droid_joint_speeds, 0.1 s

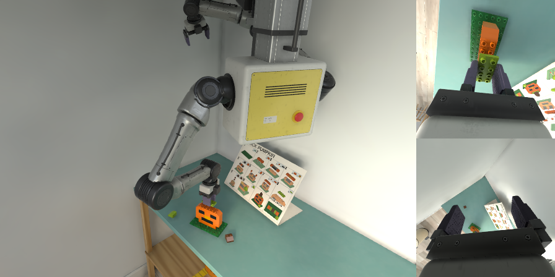R joints 125 -12 -94 55 93 -104 60, 548 118 806, 45 -27 -85, -2 -95 30, 94. L joints -27 38 -45 128 5 -83 95, 103 188 146, -1 0 -100, 65 -76 0, 31. Torso joints 598. Base. Camera -818 513 947, 85 -29 -44, -31 -95 2

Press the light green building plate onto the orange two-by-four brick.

[0.00, 0.00, 0.00, 0.00, 0.00, 0.00, 0.00, 0.00, -0.01, -0.01, 0.00, -0.11, -0.01, 0.11, -0.01, 1.00, 0.000, 0.000, 0.000, 0.00]
